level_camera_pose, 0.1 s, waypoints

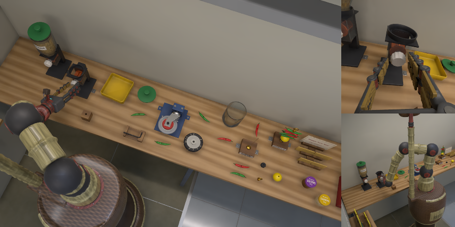R -413 1465 732, 41 41 81, 91 -28 -32, 48. Base. Camera 1604, 6 92 38, 100 -6 0
R397866433541541581591472468048 B500500500

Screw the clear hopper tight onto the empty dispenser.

R397861425541541582591473468088
